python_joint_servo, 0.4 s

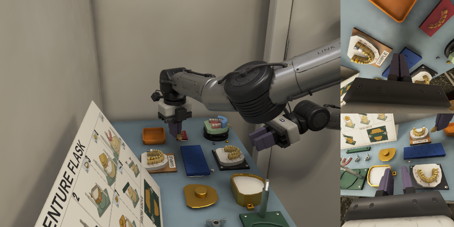R joints -4 1 -45 108 -1 -35 2, 383 122 108, 66 66 -36, 69 -72 -4, 21. L joints 58 13 -64 52 55 -83 3, 643 133 78, 0 0 -100, -51 -86 0, 1. Torso joints 385. Base. Camera 220 860 501, 48 -79 -39, -86 -51 -1
right.servo_j([-0.068, 0.012, -0.781, 1.880, -0.025, -0.615, 0.032])
right.gripper.move(0.021)
left.servo_j([1.005, 0.223, -1.114, 0.904, 0.953, -1.456, 0.052])
left.gripper.move(0.001)
torso.move(0.385)
base.move(0.000, 0.000, 0.000)

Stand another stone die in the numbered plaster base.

right.servo_j([-0.096, 0.019, -0.740, 1.907, -0.049, -0.614, 0.045])
left.servo_j([1.005, 0.224, -1.115, 0.905, 0.953, -1.457, 0.052])
left.gripper.move(0.000)
base.move(0.000, 0.000, 0.051)
